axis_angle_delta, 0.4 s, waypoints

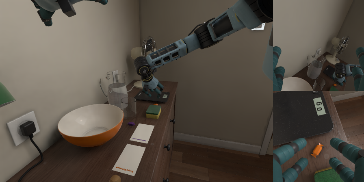R 422 -522 889, -15 -57 -81, -97 24 0, 36, tips 19 -26 131, 19 26 131, -19 26 131, -19 -26 131. L 501 -55 1270, 49 -87 -7, -82 -48 31, 112, tips 19 66 131, 19 -66 131, -19 -66 131, -19 66 131. Camera 251 245 1193, 32 -88 -34, -94 -33 -4

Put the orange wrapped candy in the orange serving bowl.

right position: -0.4 -2.2 -5.5; rotation: 0.07 -0.11 -0.99 2.7; gripper: 3.6; thumb: 0.0 0.0 0.0; index: 0.0 0.0 0.0; middle: 0.0 0.0 0.0; ring: 0.0 0.0 0.0
left position: 0.0 0.0 0.0; rotation: -0.70 -0.72 0.03 0.1
